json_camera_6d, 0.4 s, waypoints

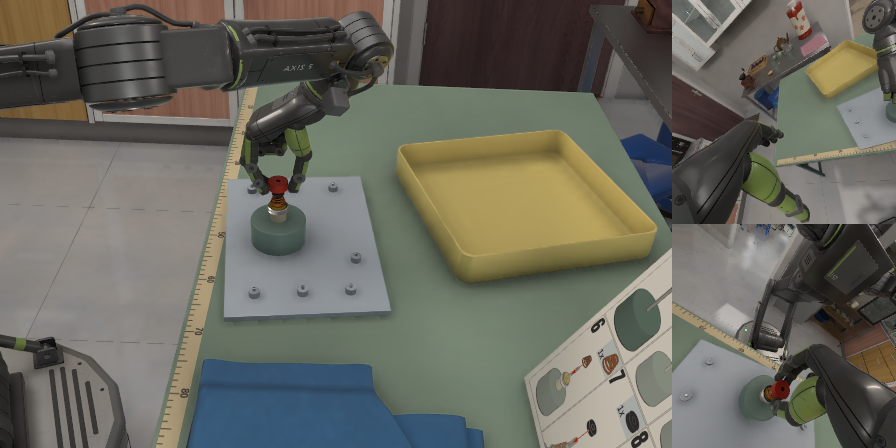R -80 -56 1038, -2 81 58, -99 -8 7, 23, tips 15 25 125, 24 62 126, 7 63 126, -10 40 66, -22 39 59. L -256 -389 1118, -4 81 59, -93 18 -31, 96, tips 15 12 123, 21 -106 124, 4 -106 125, -13 -107 122, -28 -104 102. Base. Camera 674, 4 -81 -59
{"right": {"position": [-0.080, -0.056, 1.038], "rotation": [-0.102, 0.576, -0.811, -0.994, -0.078, 0.070], "gripper": 0.023, "thumb": [0.015, 0.025, 0.125], "index": [0.024, 0.062, 0.126], "middle": [0.007, 0.063, 0.126], "ring": [-0.010, 0.040, 0.066], "little": [-0.022, 0.039, 0.059]}, "left": {"position": [-0.256, -0.389, 1.118], "rotation": [0.363, 0.559, -0.745, -0.931, 0.185, -0.315], "gripper": 0.096, "thumb": [0.015, 0.012, 0.123], "index": [0.021, -0.106, 0.124], "middle": [0.004, -0.106, 0.125], "ring": [-0.013, -0.107, 0.122], "little": [-0.028, -0.104, 0.102]}, "base": [0.000, 0.000, 0.000]}

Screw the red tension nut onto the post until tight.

{"right": {"position": [-0.079, -0.056, 1.039], "rotation": [-0.840, 0.298, -0.453, -0.542, -0.503, 0.673], "gripper": 0.005, "thumb": [0.016, 0.038, 0.122], "index": [0.023, 0.057, 0.124], "middle": [0.006, 0.055, 0.123], "ring": [-0.010, 0.040, 0.062], "little": [-0.021, 0.039, 0.056]}, "left": {"position": [-0.255, -0.388, 1.118], "rotation": [0.363, 0.559, -0.745, -0.931, 0.185, -0.315], "gripper": 0.096, "thumb": [0.015, 0.012, 0.123], "index": [0.021, -0.106, 0.124], "middle": [0.004, -0.106, 0.125], "ring": [-0.013, -0.107, 0.122], "little": [-0.028, -0.104, 0.102]}, "base": [0.000, 0.000, 0.000]}
